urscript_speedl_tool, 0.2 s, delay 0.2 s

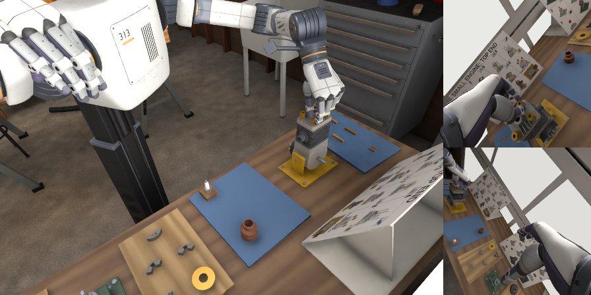R -239 173 363, 0 100 0, 91 0 -41, 96, tips 15 -12 123, 21 106 124, 4 106 125, -13 107 122, -28 104 102. L 191 452 592, 0 100 0, -27 0 96, 5, tips 18 -32 124, 16 -60 125, 6 -45 63, -10 -43 56, -22 -42 51. Base. Camera 668, -7 67 74, 99 10 0

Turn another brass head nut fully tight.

speedl(in_tool([0.000, 0.000, 0.000, 0.00, 0.00, 0.00]), a=5) # right
rq_move(0) # right
set_thumb([0.000, 0.000, 0.000]) # right
set_index([0.000, 0.000, 0.000]) # right
set_middle([0.000, 0.000, 0.000]) # right
set_ring([0.000, 0.000, 0.000]) # right
set_little([0.000, 0.000, 0.000]) # right
speedl(in_tool([-0.003, -0.001, -0.008, 0.00, 0.00, 0.00]), a=5) # left
rq_move(233) # left
set_thumb([-0.005, 0.001, 0.000]) # left
set_index([0.000, 0.000, 0.000]) # left
set_middle([0.000, 0.007, 0.014]) # left
set_ring([-0.001, 0.003, 0.019]) # left
set_little([0.002, 0.006, 0.009]) # left
set_base([0.000, 0.000, 0.00])
